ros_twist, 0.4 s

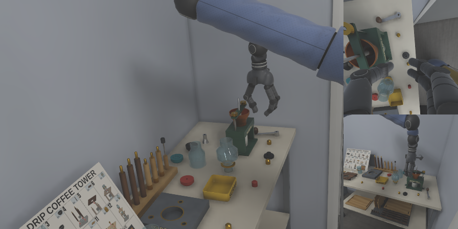R 308 -828 991, -1 0 -100, -83 56 0, 36, tips 0 -29 176, 15 29 178, -15 29 177. Base. Camera 506 687 1620, 11 -92 -37, -99 -6 -13

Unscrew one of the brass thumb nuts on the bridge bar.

twist: {linear: {x: 0.077, y: -0.171, z: 0.107}, angular: {x: 0.01, y: 0.00, z: -1.21}}
gripper: {position: 0.033}
thumb: {thumb_x: 0.000, thumb_y: 0.000, thumb_z: 0.001}
index: {index_x: 0.000, index_y: -0.001, index_z: -0.001}
middle: {middle_x: 0.000, middle_y: -0.001, middle_z: 0.000}
cmd_vel: {linear: {x: 0.000, y: 0.000}, angular: {z: 0.000}}
